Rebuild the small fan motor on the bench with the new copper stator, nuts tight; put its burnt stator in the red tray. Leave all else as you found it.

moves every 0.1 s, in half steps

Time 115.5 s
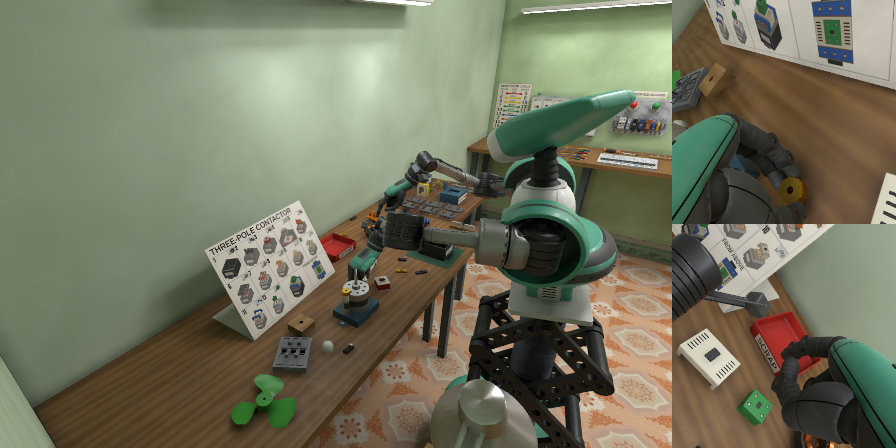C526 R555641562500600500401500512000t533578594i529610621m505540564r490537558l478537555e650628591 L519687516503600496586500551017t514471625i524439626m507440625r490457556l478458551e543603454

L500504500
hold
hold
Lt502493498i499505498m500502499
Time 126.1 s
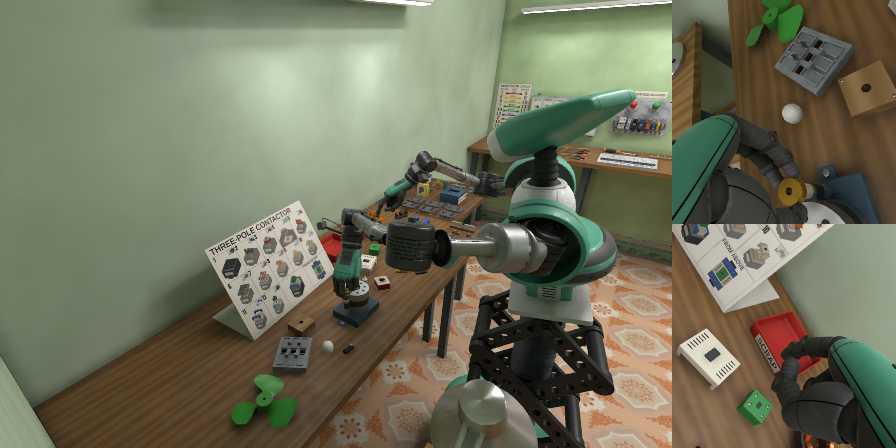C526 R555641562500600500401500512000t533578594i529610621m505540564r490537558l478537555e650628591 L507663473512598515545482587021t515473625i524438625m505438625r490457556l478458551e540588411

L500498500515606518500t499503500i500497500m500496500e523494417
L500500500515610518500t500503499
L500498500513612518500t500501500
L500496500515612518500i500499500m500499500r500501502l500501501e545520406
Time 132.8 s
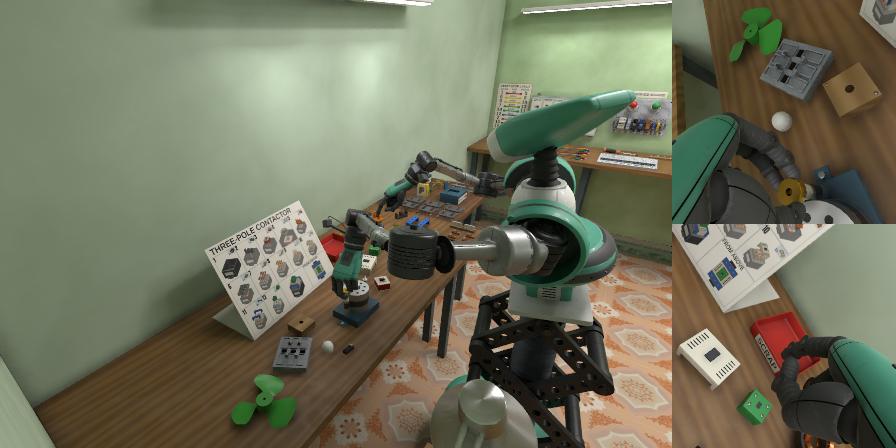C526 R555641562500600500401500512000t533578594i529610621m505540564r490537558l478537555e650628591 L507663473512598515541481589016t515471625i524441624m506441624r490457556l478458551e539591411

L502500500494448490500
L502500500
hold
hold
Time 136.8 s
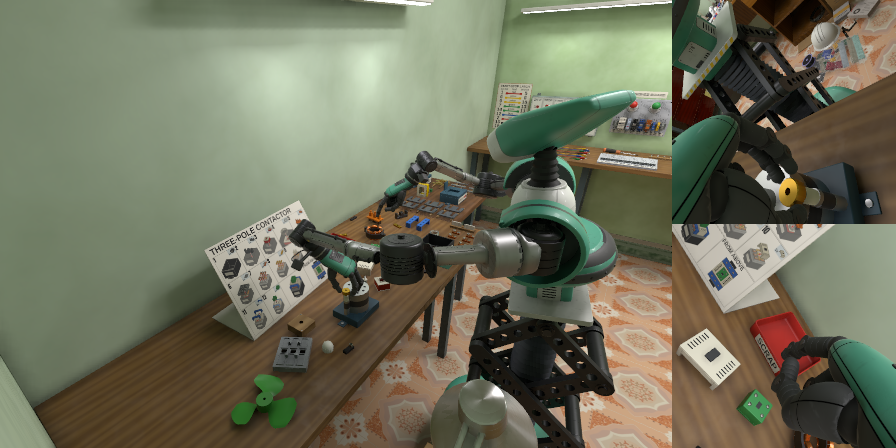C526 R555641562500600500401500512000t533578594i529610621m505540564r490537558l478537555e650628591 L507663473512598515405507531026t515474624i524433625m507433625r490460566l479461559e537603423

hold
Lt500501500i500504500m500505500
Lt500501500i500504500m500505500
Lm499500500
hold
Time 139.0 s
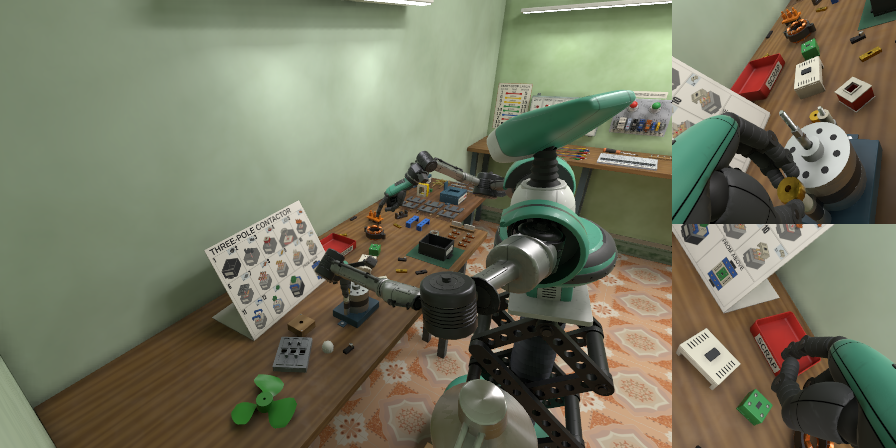C526 R555641562500600500401500512000t533578594i529610621m505540564r490537558l478537555e650628591 L507663473513598514510512401016t515469624i524438625m506438625r490458556l478458551e552602382

L502500498492416488500
L502500498492424488500
L502500498492428488500
L502500498492428490500
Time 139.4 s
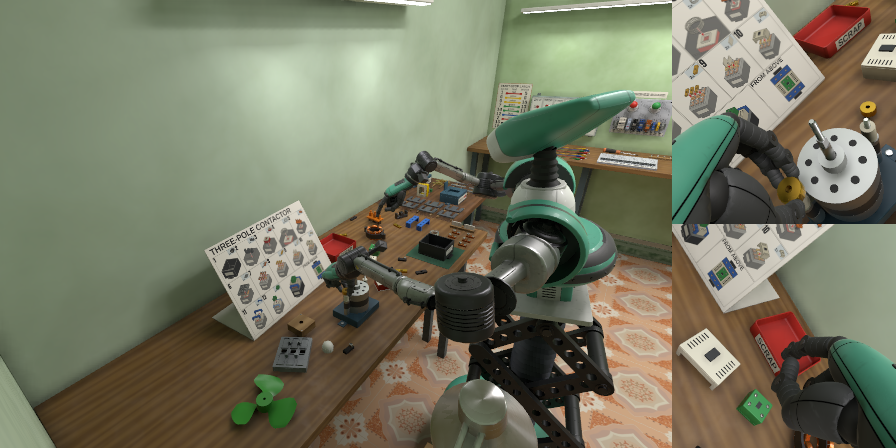C526 R555641562500600500401500512000t533578594i529610621m505540564r490537558l478537555e650628591 L507662474513598515560504420016t515469624i524438625m506439625r490458556l478458551e556599376

L502502498490426490500e498482502
L502502496490420488500
L502502496488412486500
L502502498487404484500e466480545
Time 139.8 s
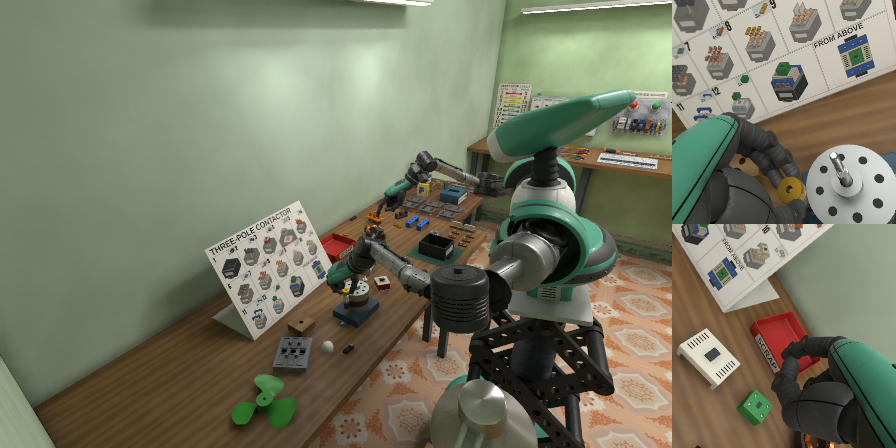C526 R555641562500600500401500512000t533578594i529610621m505540564r490537558l478537555e650628591 L507662474512598516594494468016t516470624i524438625m506439624r490458556l478458551e554596378

L502502498485398482500
L502502498485392482500
L502502498483390483500t500485495m500507498r500499499e451476594
L502502498483390483500
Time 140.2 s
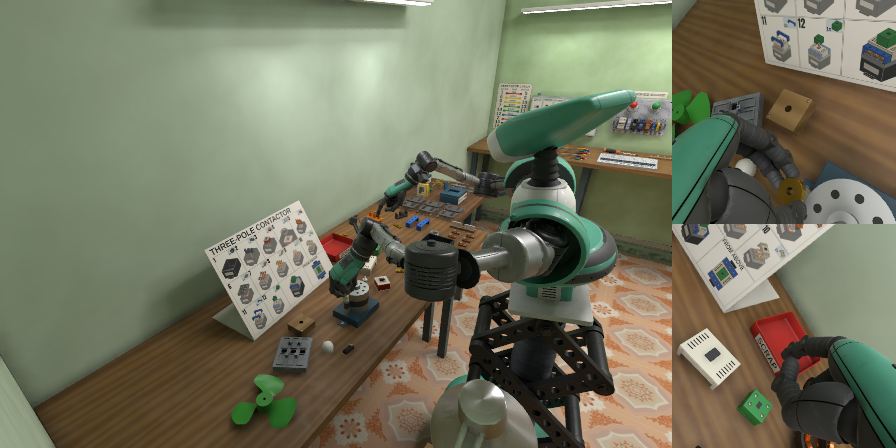C526 R555641562500600500401500512000t533578594i529610621m505540564r490537558l478537555e650628591 L507662473511598516589483543016t516471624i523439624m506440624r490457556l478458551e545591393

L502500498483390481500e465486597
L504500500485390480500t500483495i499506499m500505499
L504500500487390480500
L504500500490414486500
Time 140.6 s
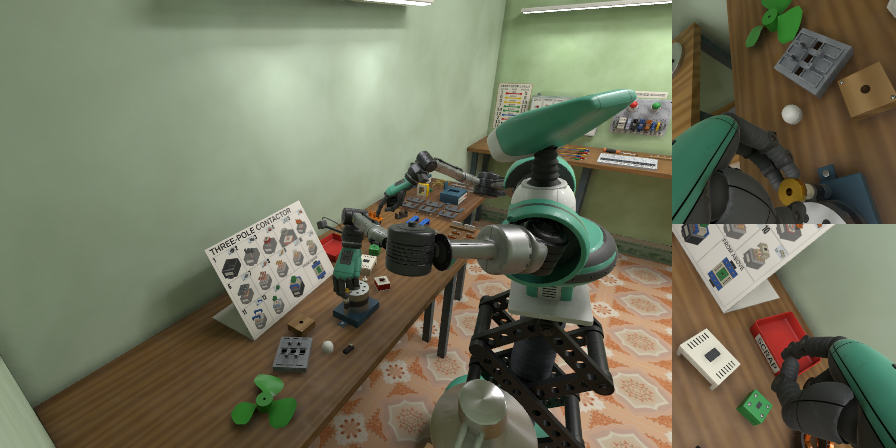C526 R555641562500600500401500512000t533578594i529610621m505540564r490537558l478537555e650628591 L507662473511598515530482594017t515471624i524439625m506440625r490457556l478458551e539591412

L502500500494456492500
hold
hold
L502500500502506500500t500487496i499505498m500504498
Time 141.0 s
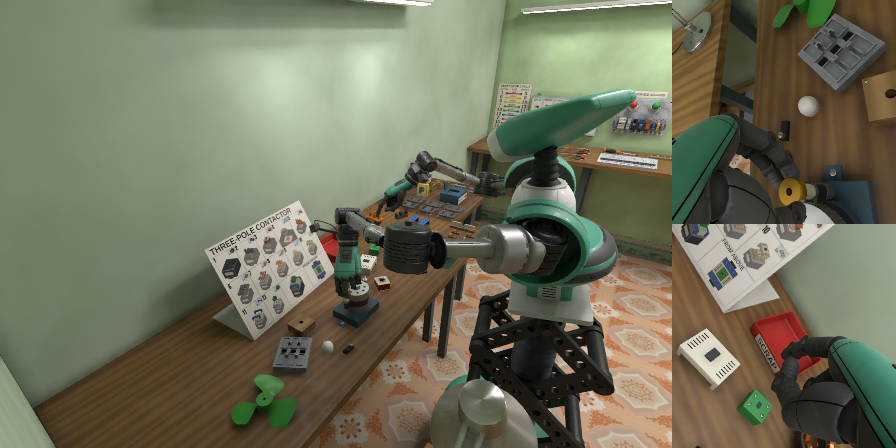C526 R555641562500600500401500512000t533578594i529610621m505540564r490537558l478537555e650628591 L507662473512598514518484597017t515471624i524439625m506440625r490457556l478458551e539592416

L502500500504516502500t500496499i500502499m500501499e502490492
L500500500508546506500t500501500i500499500m500499500
L500500498510578512500t499501500i500499500m500499500
L500498498513598516500t499502500i500498500m500498500
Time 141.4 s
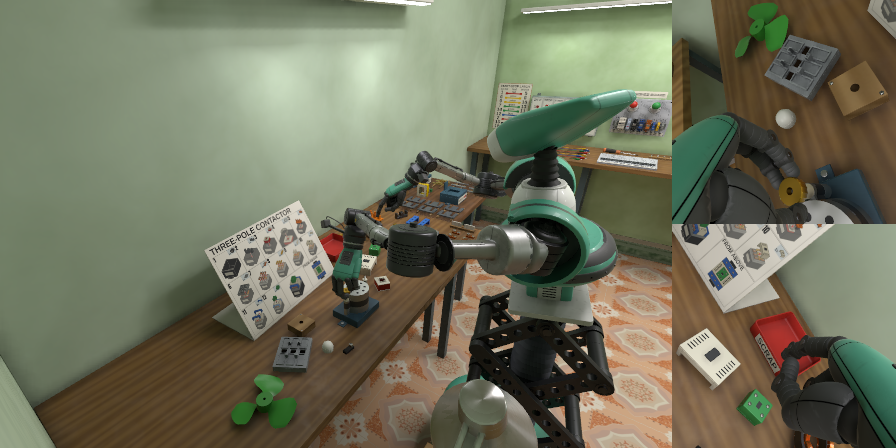C526 R555641562500600500401500512000t533578594i529610621m505540564r490537558l478537555e650628591 L507662473512598514555481582021t516473625i524437625m506439625r490457556l478458551e540590410

L500500500515608518500t499502500i500498500m500497500e525496415
L500500500515610518500t500502499i500498500m500497500
L500498500515610518500
L500498500515610518500t500501500e547520406
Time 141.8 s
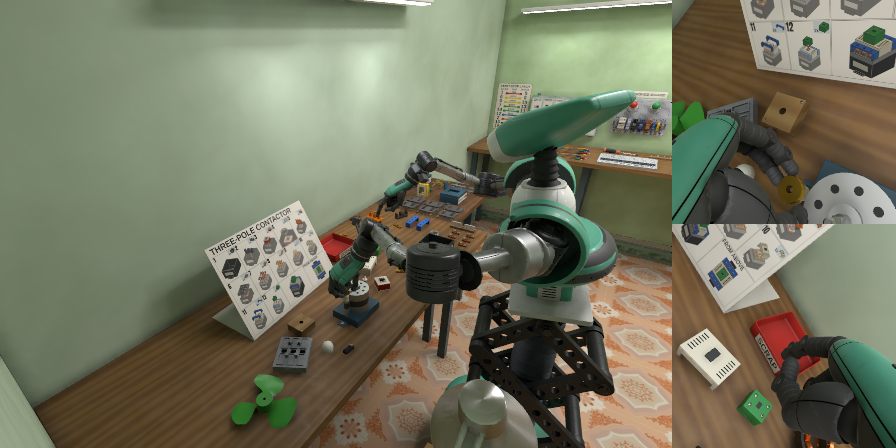C526 R555641562500600500401500512000t533578594i529610621m505540564r490537558l478537555e650628591 L507663473513598515597485517025t515475624i524435625m506436625r490457556l478458551e546592392

L500498500515610518500t500500501
L500498498515604518500t500499500i500499500m500498500r500501502l500501501
L500500498513596516500l501502502
L498498500512586514500t500499500i499500500
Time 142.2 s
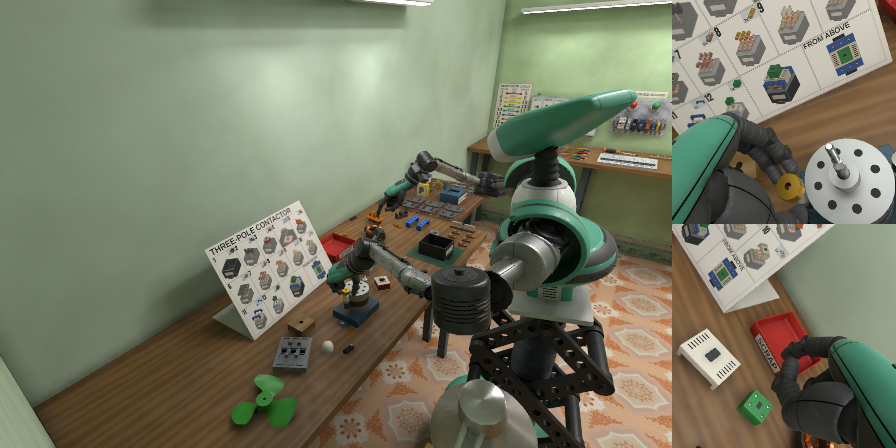C526 R555641561500600500401500512000t533578594i529610621m505540564r490537558l478537555e650628591 L507663473512598514584497446026t515475624i524434625m506433625r490458557l478460552e555596378

L498498500510578512500m500499500r500500502
L498498498510572512500l500500501e506500492
L498498498510572512500r500500502l500500503
L496498500510572512500r500500502e490522510
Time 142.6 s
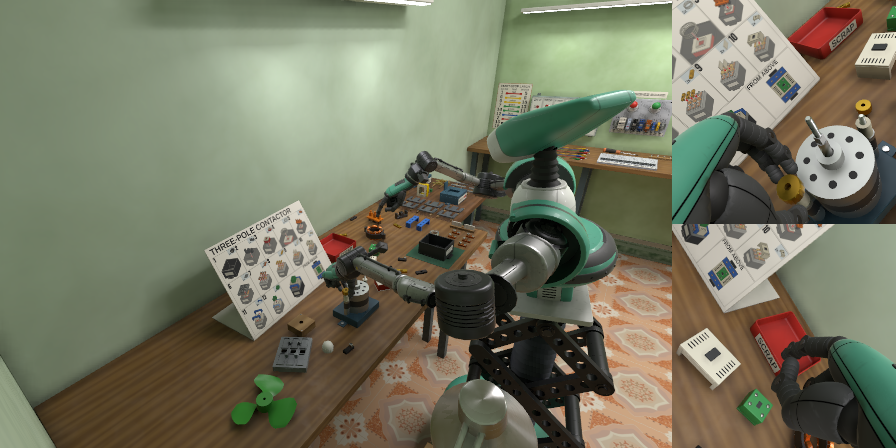C526 R555641562500600500401500512000t533578594i529610621m505540564r490537558l478537555e650628591 L507662473512598514546507412027t515474624i523433625m506433625r490458560l478460555e556597376

L498498500510574512500l500500503
L502500500510582512500r500500502
L502498502513594516500i500499500r500500502
L500500502515604518500l501500501
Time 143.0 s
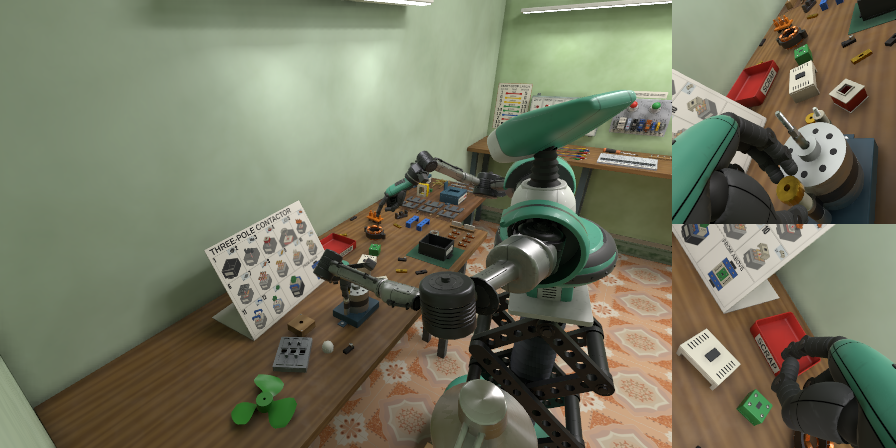C526 R555641561500600500401500512000t533578594i529610621m505540564r490537558l478537555e650628591 L507662473512598514495515401026t515474624i523434625m506433625r490458562l478460557e551602382

L500500502515608518500t500499500r500500502l501500502e451514582
L500500502513610518500
L500498500513610518500r500500502
L502500500513612518500r500501501l500500501e464502609
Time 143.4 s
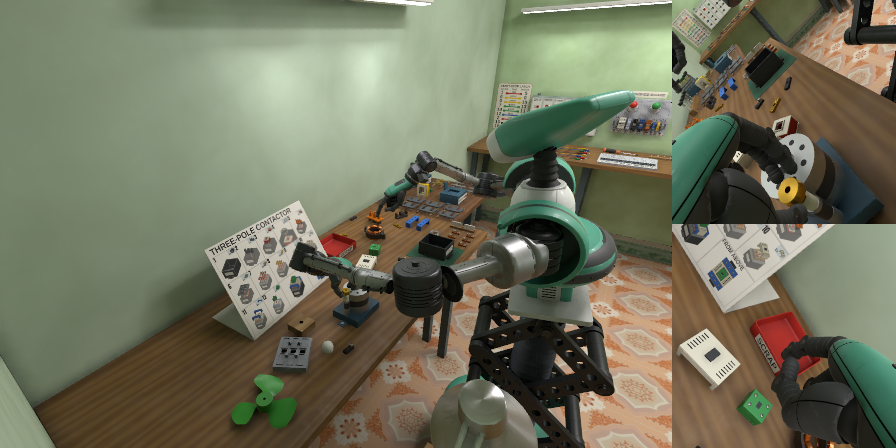C526 R555641562500600500401500512000t533578594i529610621m505540564r490537558l478537555e650628591 L507662473512598516420519443026t515474624i523433625m506433625r490458564l479461559e542605400

L502500500511612520500r500501501
L500500500511610520500r500501501
L500502500511610520500e489490582
L500500500507592516500r500501501
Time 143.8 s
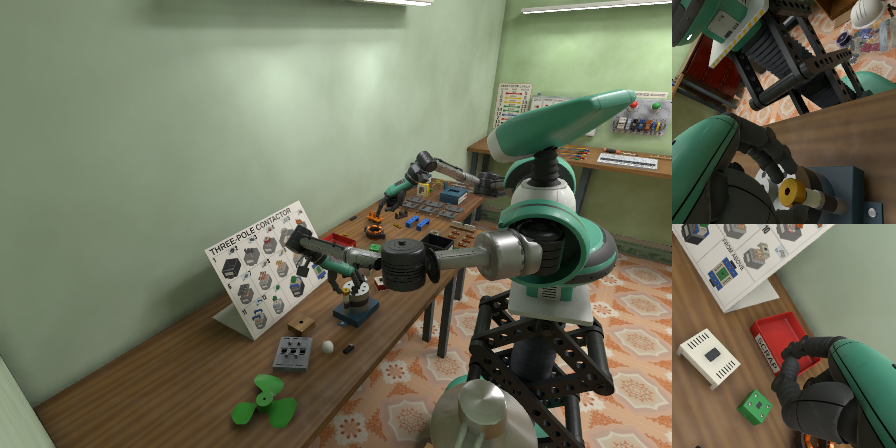C526 R555641562500600500401500512000t533578594i529610621m505540564r490537558l478537555e650628591 L507663474513598517402510518026t516474625i523433625m506433625r490459565l478461559e538605419

L498498498502550510500
L498498496498516504500
hold
L500500500
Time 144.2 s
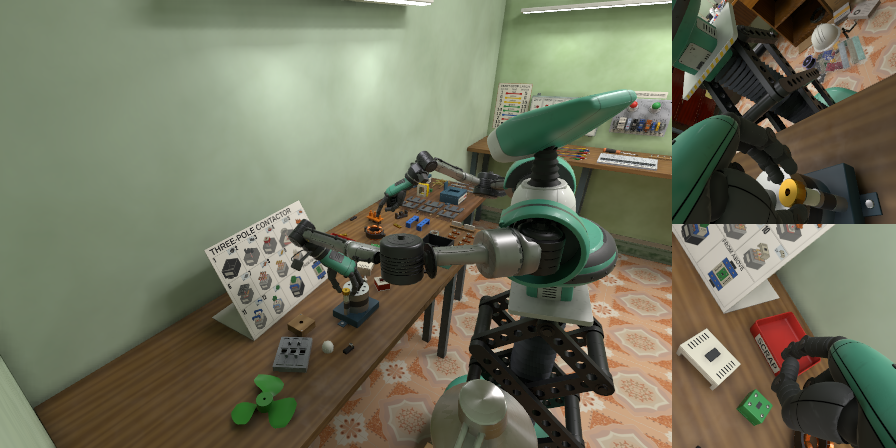C526 R555641561500600500401500512000t533578594i529610621m505540564r490537558l478537555e650628591 L507662473512598515405507531026t515474624i523433625m506433625r490460566l479461559e538603423

Lt500495500i500503501m500504501
hold
L500498500t500495500i500504500m500505500
Lt499500500i500506500m500506500
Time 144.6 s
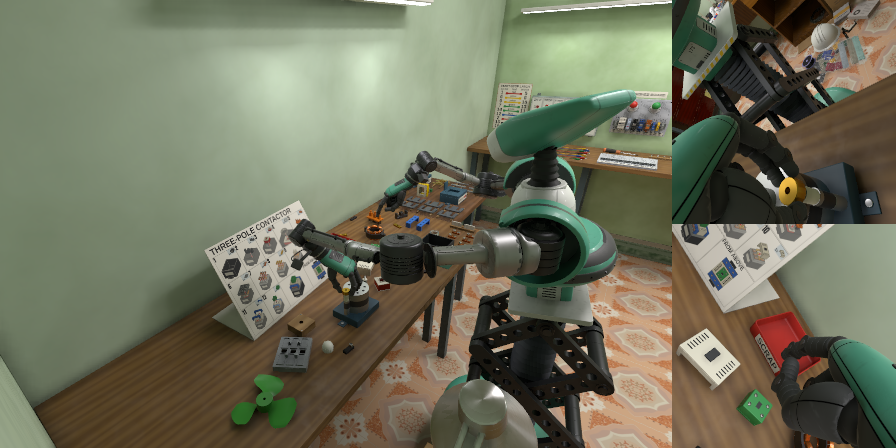C526 R555641562500600500401500512000t533578594i529610621m505540564r490537558l478537555e650628591 L507662473512598515405507531020t516471625i523436626m506437626r490460566l479461559e538603423

Li500506500m500506500
Lt500495499i500501499m500502499
Lt501487496i499503498m500503497r500500498l500500499
Lt501480494i499505497m500505496r500500497l501500497
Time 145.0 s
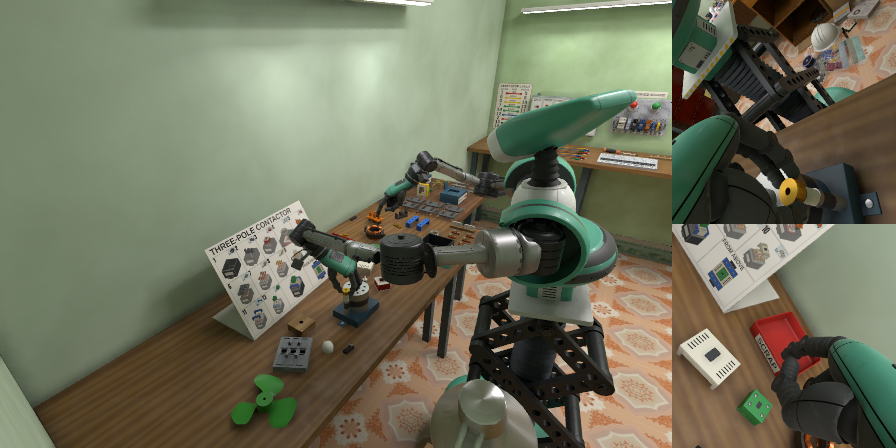C526 R555641562500600500401500512000t533578594i529610621m505540564r490537558l478537555e650628591 L507662473512598515405507531018t515470624i524438625m506438625r490460565l478461559e538603423

Lt502480494i499507498m500508497r500500497
Li499508498m500508497r500500497l501499497
L502498498498480498500t502483495r500500497
L502500498494440490500r500500497l500500498
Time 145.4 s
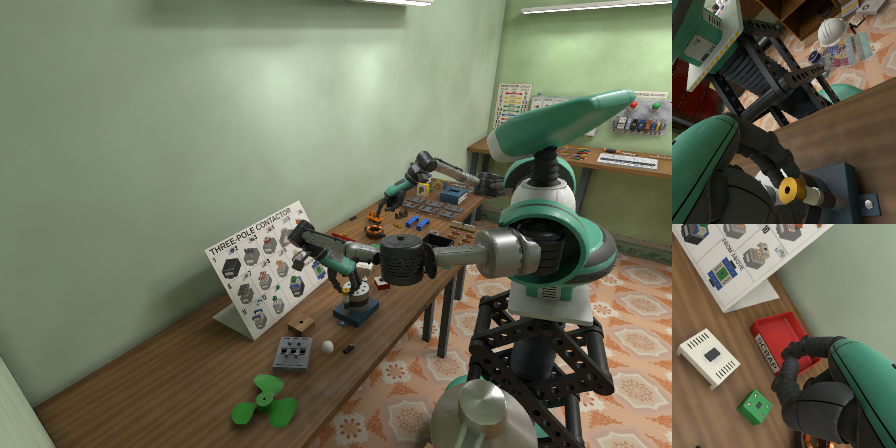C526 R555641562500600500401500512000t533578594i529610621m505540564r490537558l478537555e650628591 L507662473512598514404508526017t515470624i524438625m506438625r490460562l479460555e538604423

L502500498489406484500r500500497l500500498e506508440
L502498498487392482500
L502498498487388482500r500499497l500499498
L502498498489388482500e528500393
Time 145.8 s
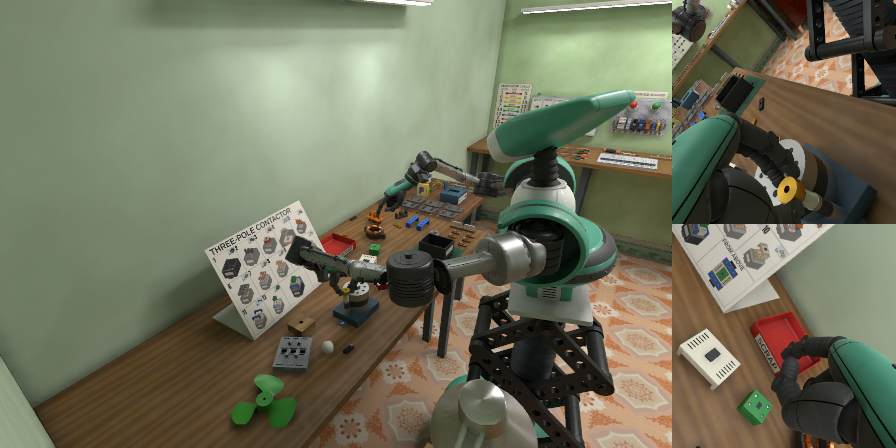C526 R555641562500600500401500512000t533578594i529610621m505540564r490537558l478537555e650628591 L507663473511598514417517448016t514469624i524438625m506437626r490460558l479459553e540605408

L502498498489388482500
L502498500489388482500t504483495i498508497m499510496r500499499l500499498
L502498500489388480500e549486404
L500500500489388482500
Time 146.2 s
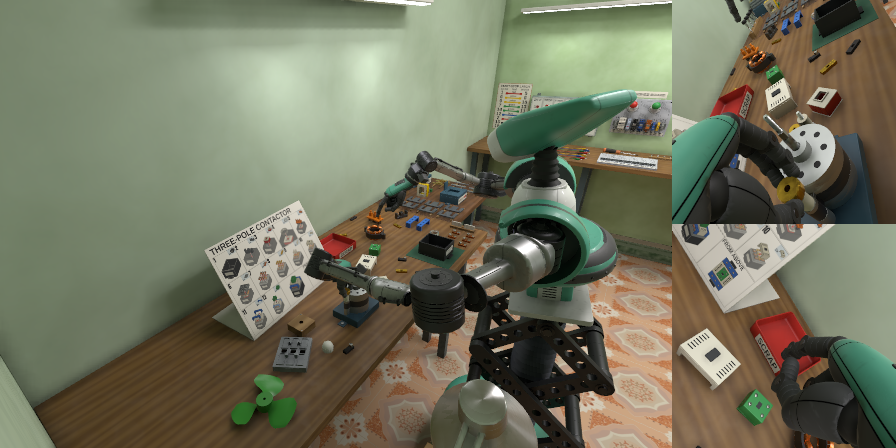C526 R555641562500600500401500512000t533578594i529610621m505540564r490537558l478537555e650628591 L507663473512598514481516403016t515468624i524437625m506438626r490459557l478458551e548603387

L500500500489394482500t504484495r499499499e544476436
L500498498492408486500
L502500498492420488500
L502500498492426488500
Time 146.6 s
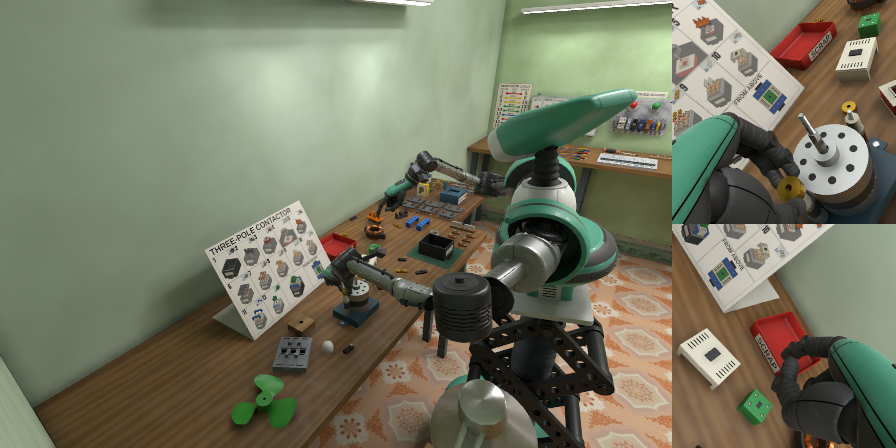C526 R555641562500600500401500512000t533578594i529610621m505540564r490537558l478537555e650628591 L507662473512598514544508410016t516468624i524437625m505438625r490458556l478458551e555599377

L502500498492426488500
L502500500492426488500
L502500498490424488500e492484508
L500500498490416486500
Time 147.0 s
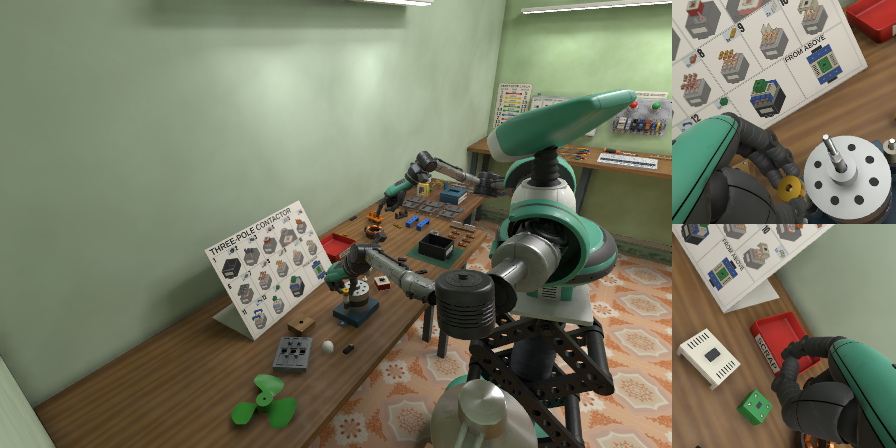C526 R555641562500600500401500512000t533578594i529610621m505540564r490537558l478537555e650628591 L507662473512598515584498445016t517468624i524437625m505439625r490458556l478458551e556597376

L500502500488408486500e469478539
L500502498487400484500t501484495i498509497m500507497r500499500
L500500498487394482500t500485495m500506498e453470576
L500502498485390480500t500486496i499507498m501504499
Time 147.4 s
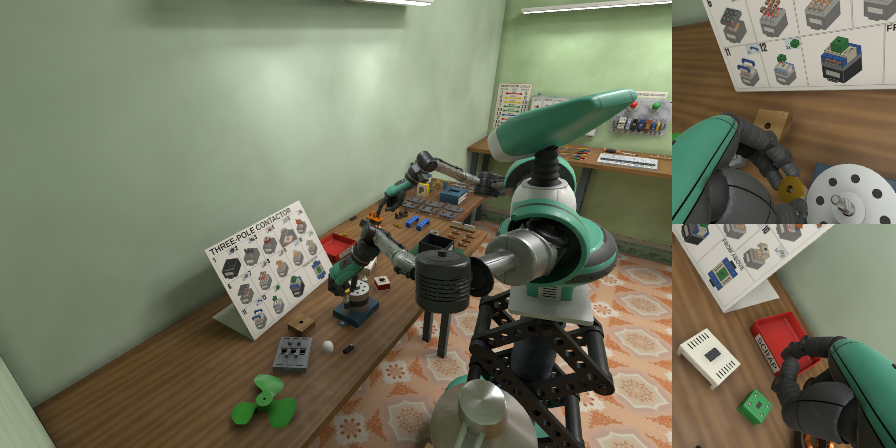C526 R555641562500600500401500512000t533578594i529610621m505540564r490537558l478537555e650628591 L507662473512598516599487505016t517470625i524438625m505440624r490457556l478458551e549592386

L500500500485388480500t499487496i499506498m501503499
L502500500485388482500i499505499e461488597
L502500500487390482500t500484495i499505499
L502500498487390480500t501482495i499506499m500505499
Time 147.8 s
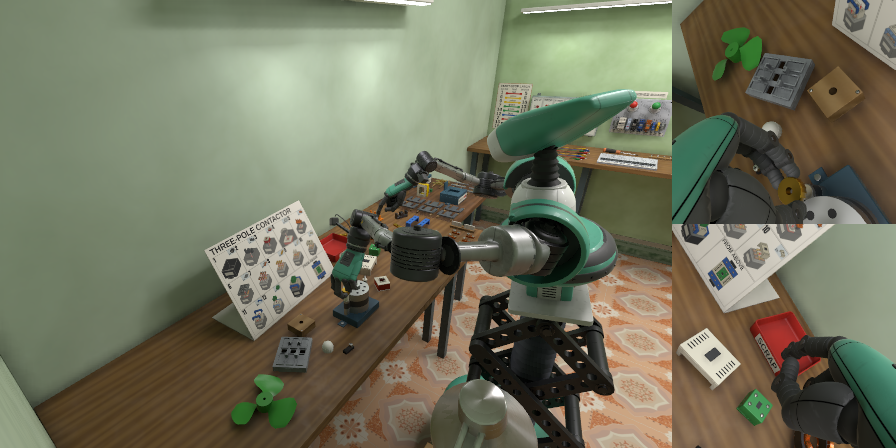C526 R555641562500600500401500512000t533578594i529610621m505540564r490537558l478537555e650628591 L507662473511598515555481581017t516470625i524438625m506439624r490457556l478458551e541590406

L502500498487398482500t501481494i498507498e483512575
L502500500492436488500
L502500500498476496500
L502500498
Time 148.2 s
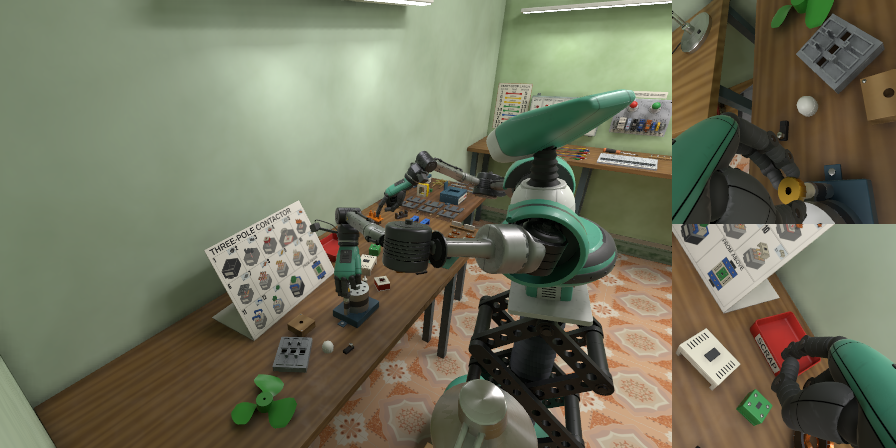C526 R555641562500600500401500512000t533578594i529610621m505540564r490537558l478537555e650628591 L507662473511598515519483597016t516470625i524438625m506439625r490457556l478458551e539591416

hold
Lt501485495i499506498m500504498
L500500498500504500500t500495499i500502500m500501500
L500500498502514500500t500501500i500499500m500499500
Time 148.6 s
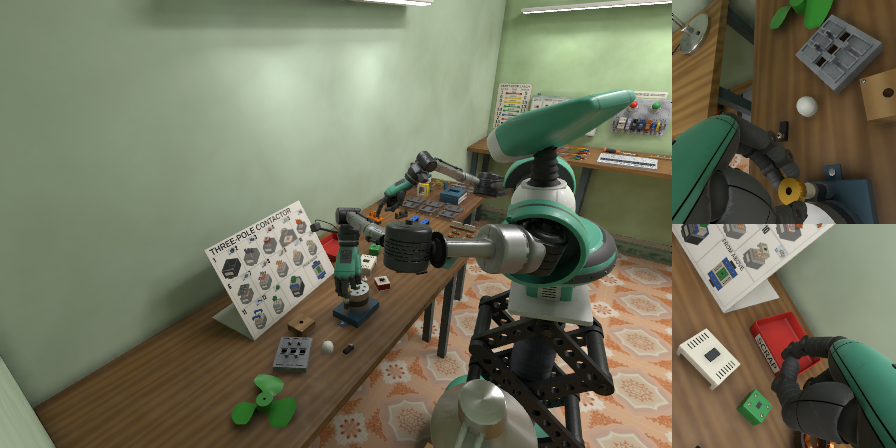C526 R555641562500600500401500512000t533578594i529610621m505540564r490537558l478537555e650628591 L507662473512598514521484596018t516471625i524438625m506439625r490457556l478458551e539591416

L500500498506544506500t500501500i500498500m500498500
L500500498510576512500t499501500i500498500m500497500e512488444
L500498498513598516500t499502500i500497500m500497500
L500498500513606518500t499503499m500497500
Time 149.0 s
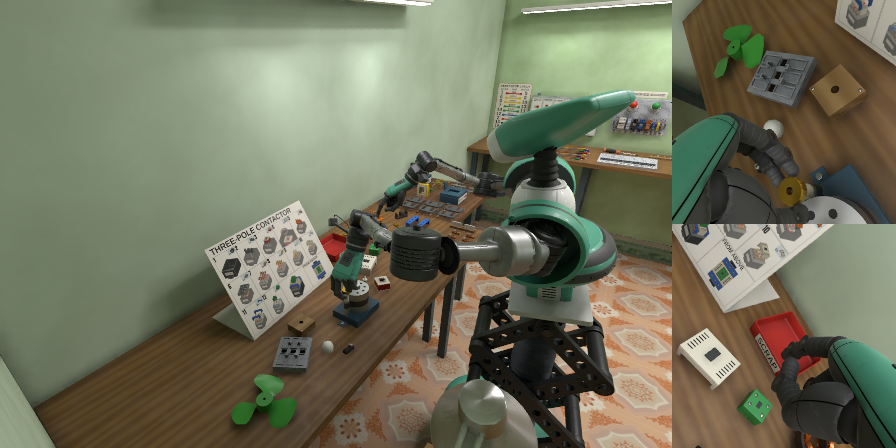C526 R555641562500600500401500512000t533578594i529610621m505540564r490537558l478537555e650628591 L507662473512598515570481569024t516474625i524435625m506436625r490457556l478458551e541590406

L500498500515610518500e533502409
L500498500515610518500t500501499i500499500m500498500r500500503l500501503
L500496500515612518500t500499500i500499500m500498500r500501504
L502500498515610518500r500503505l501502506
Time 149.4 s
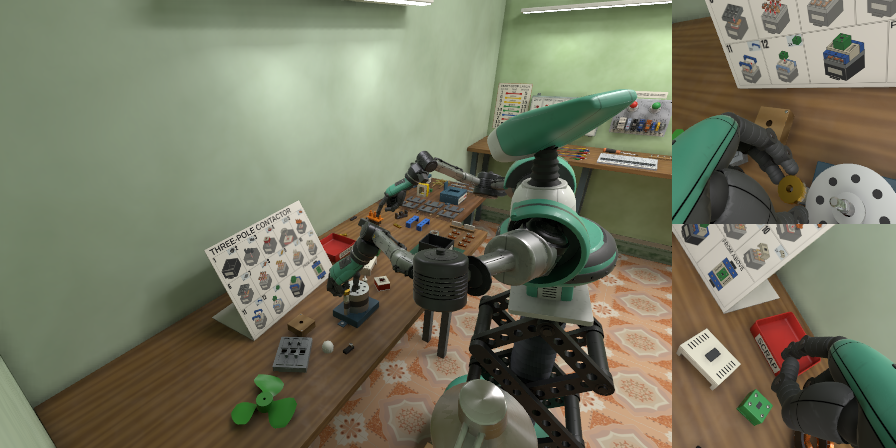C526 R555641562500600500401500512000t533578594i529610621m505540564r490537558l478537555e650628591 L507662473513598514599488497027t516475624i524434625m506433625r490458559l478459553e548592388

L500500498515604518500r500502505l500501503
L500498498513596516500t499499500r500500504e536514451
L498498500512588514500r500499503l500500502
L496498500512578512500r500500502
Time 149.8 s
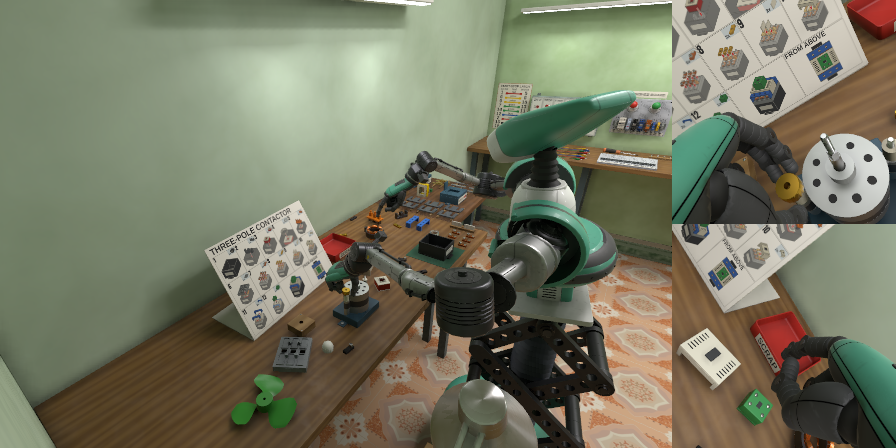C526 R555641562500600500401500512000t533578594i529610621m505540564r490537558l478537555e650628591 L507663473513598514576500435026t515474624i524433625m506433625r490459564l478460557e556596377

L496498500510572512500
L498496500510570512500r500501501l501500501
L498498500510572512500l501500501
L498498500510574512500r500500501
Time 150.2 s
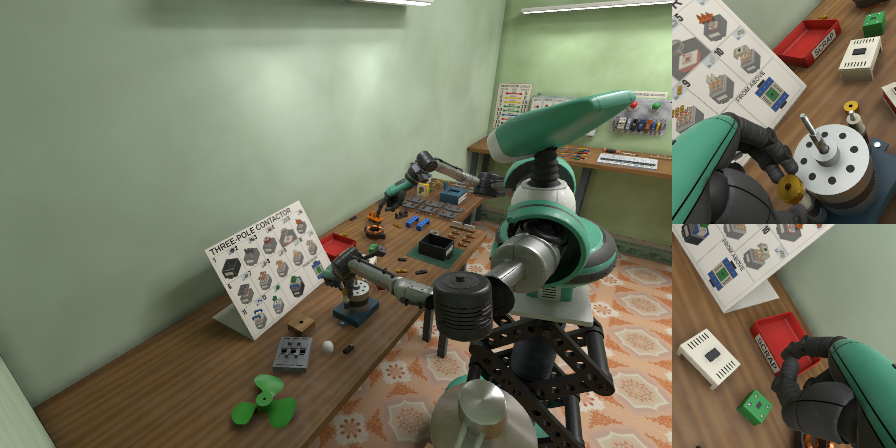C526 R555641561500600500401500512000t533578594i529610621m505540564r490537558l478537555e650628591 L507662473512598514534509407026t515474624i524433625m506433625r490460565l479460558e556598377

L500500502510582514500l500501501
L502498502513594516500
L502498502515604516500
L500498502515608518500
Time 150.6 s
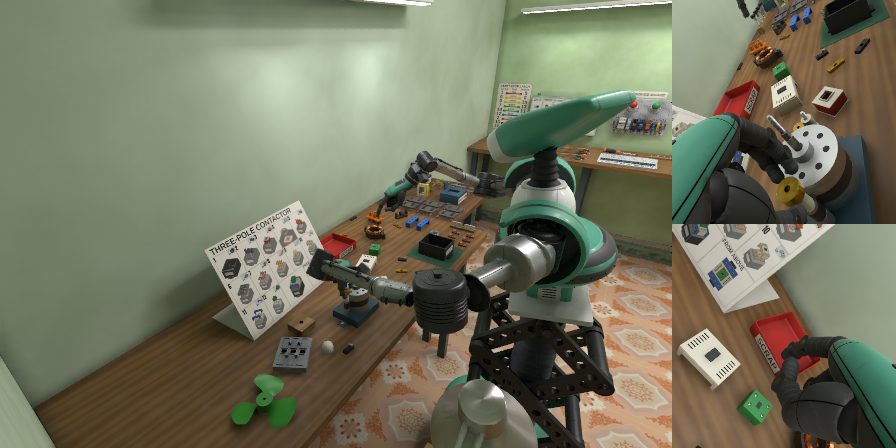C526 R555641561500600500401500512000t533578594i529610621m505540564r490537558l478537555e650628591 L507662473512598515467518407026t515474624i524433625m506433625r490460566l478461559e549603386

L500500500513610518500
L500500500513610518500e458508604
L500502500513612518500
L500500500511612520500
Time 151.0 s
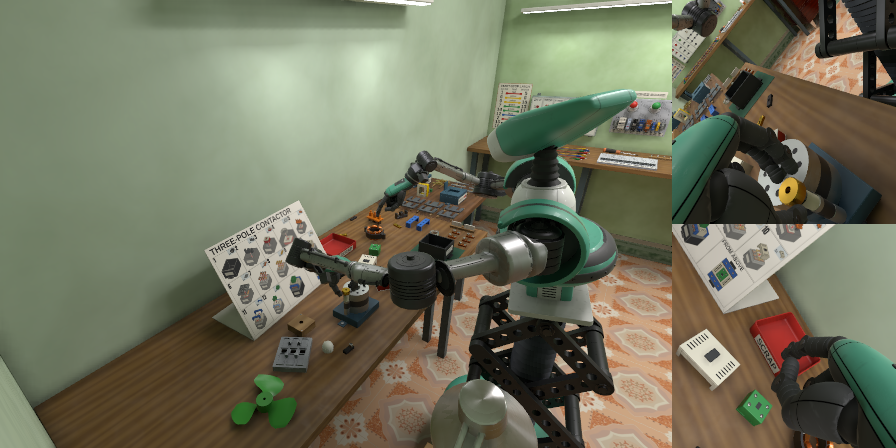C526 R555641562500600500401500512000t533578594i529610621m505540564r490537558l478537555e650628591 L507662473512598516410518461026t515474624i524433625m506433625r490460566l478461559e540605406

L502502500511612520500e481492597
L500500500511610520500
L500498500507590516500
L500498498502550510500
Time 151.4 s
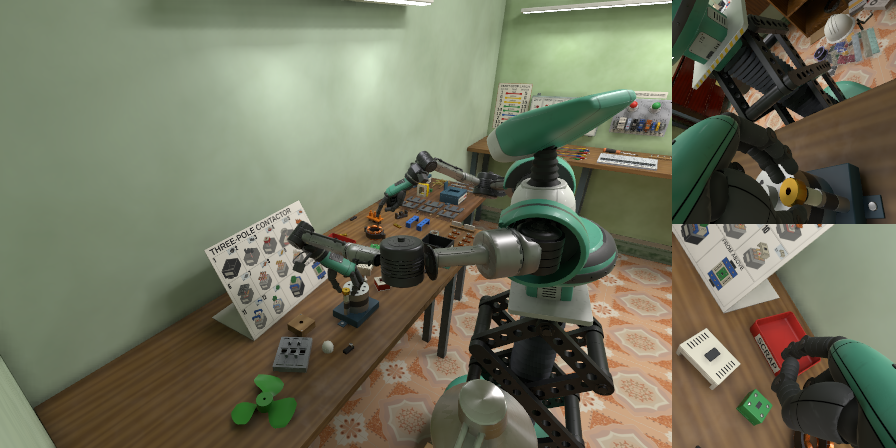C526 R555641562500600500401500512000t533578594i529610621m505540564r490537558l478537555e650628591 L507662474513598516404508528026t515474624i524433625m506433625r490460566l478461559e538604422

hold
hold
hold
Lt500495500i500504500m500504500
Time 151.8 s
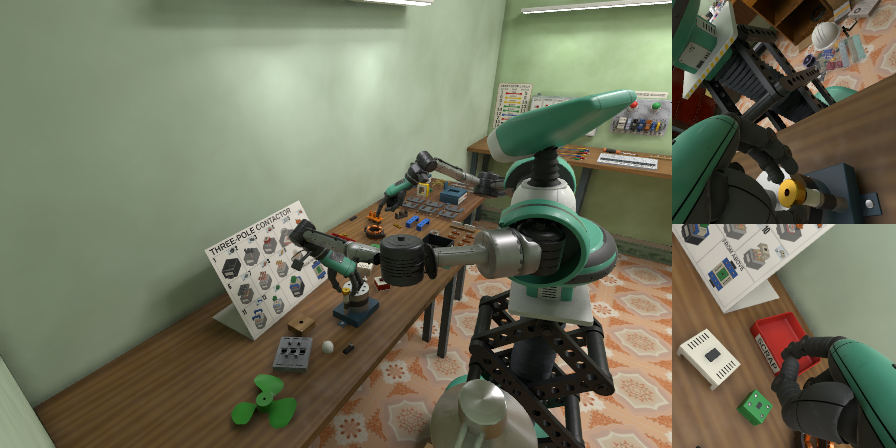C526 R555641561500600500401500512000t533578594i529610621m505540564r490537558l478537555e650628591 L507662473512598515405507531026t515474624i524433625m506433625r490460566l478461559e538604423

L500498502
Lt500495500i500504500m500504500
Lt500501499i500504500m500504500
Li500504500m500502500
Lt500501500i500505500m500499500
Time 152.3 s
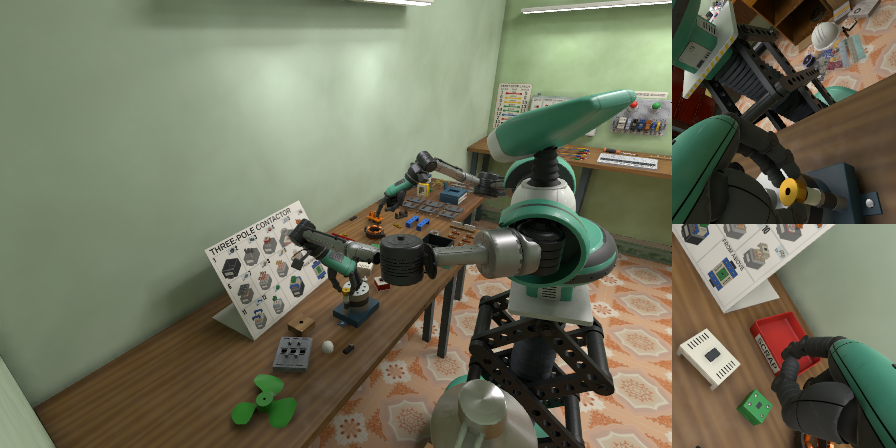C526 R555641562500600500401500512000t533578594i529610621m505540564r490537558l478537555e650628591 L507662473512598515405507531020t515473624i524438625m506437625r490460566l478461559e538604423

Lt500495500i499501500m500501500
Lt501489498i499503498m500504498r500500498l501499499
Lr500500497l501499497
Lt500492498
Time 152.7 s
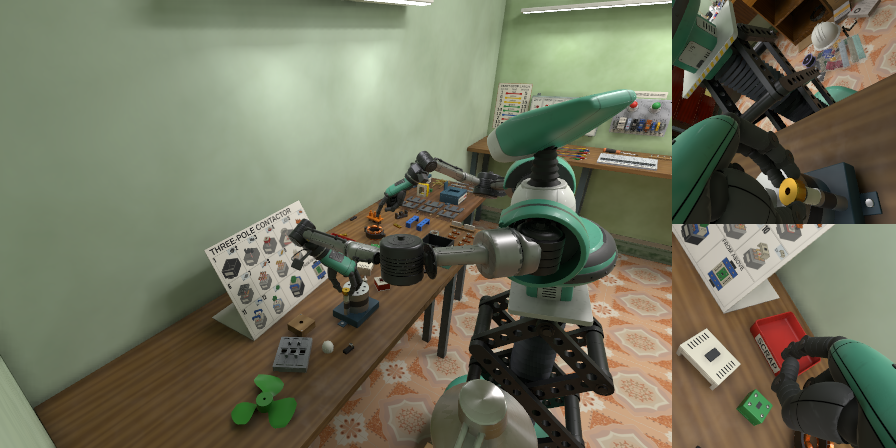C526 R555641562500600500401500512000t533578594i529610621m505540564r490537558l478537555e650628591 L507662473512598515405507531018t515471624i524439625m506437625r490460564l479460557e538604423

Lt500491498i499505499m500505499r500500497l501500497
Lt501489497i499506498m499506498r500500497
L500500500498482496500l500500498
L500500500494440490500r500500497l500500498e501504470
